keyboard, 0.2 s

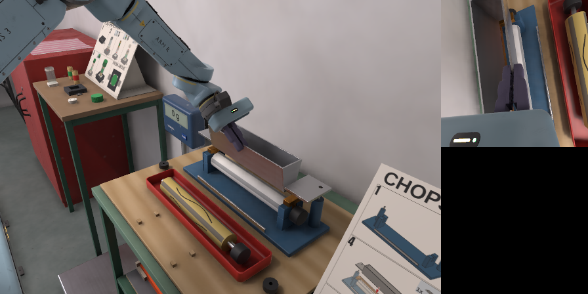R 46 363 662, 56 65 -51, -78 21 -59, 2. Base. Camera 533, 0 49 87, 100 -1 0

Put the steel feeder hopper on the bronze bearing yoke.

> f3 w1 x2
